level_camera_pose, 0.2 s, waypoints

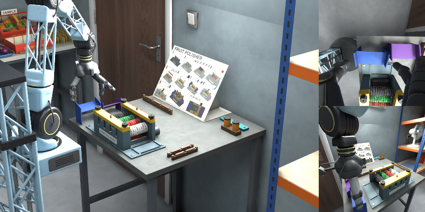R -348 970 2357, 0 100 -1, 82 1 57, 123, tips 0 -74 176, 30 122 159, 0 72 178, -30 125 157. Base. Camera 1104, 0 40 92, 100 0 0
R413743839500600499582501557123t500500500i500500500m500500500r500500500 B500500500

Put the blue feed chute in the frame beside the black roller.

R413748839500600500582500557123i500503497m500500499
